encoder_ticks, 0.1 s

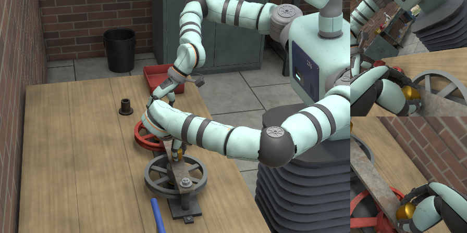R joints 90 58 -80 117 75 -82 103, 515 -105 113, 1 0 -100, 99 15 1, 25, tips 9 20 104, 23 54 105, 3 61 106. L joints 82 48 -66 76 152 -99 -50, 514 116 112, 0 -1 -100, 53 85 -1, 25, tips 15 -22 104, 20 -57 105, 5 -62 106. Torso joints 217. Base. Camera 767 1247 970, -18 -83 -53, -98 21 0
3068,2712,1133,3380,2906,1116,3219,25,9,20,104,23,54,105,3,61,106,2985,2592,1299,2908,3773,922,1475,25,15,-22,104,20,-57,105,5,-62,106,217,0,0,2048

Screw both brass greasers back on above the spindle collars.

3071,2715,1135,3381,2912,1115,3215,25,3,20,102,23,55,105,3,63,105,2990,2591,1299,2905,3775,921,1480,27,13,-20,104,19,-58,105,5,-63,106,216,0,0,2048
